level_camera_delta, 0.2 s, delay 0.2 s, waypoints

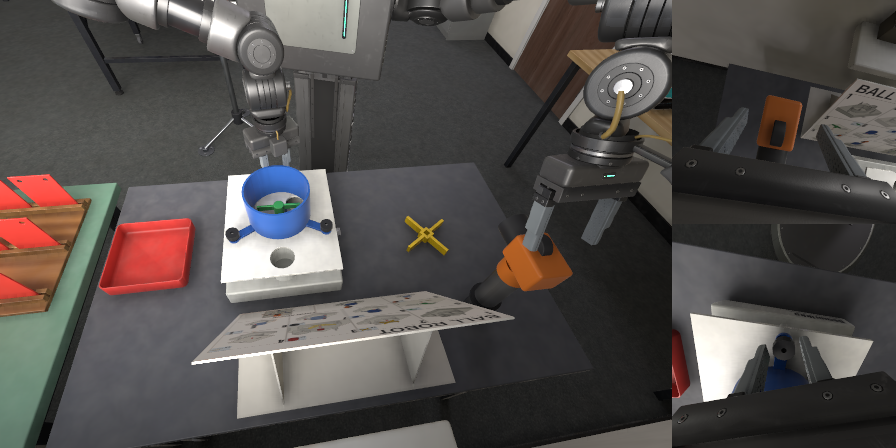R -117 537 544, 0 100 0, 86 0 51, 40. L 351 362 246, 6 91 -40, -99 0 -14, 88. Base. Camera 667, 4 81 58, 100 -5 0

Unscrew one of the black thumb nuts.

R498502500500471500460 L500500501500500500500 B500500500
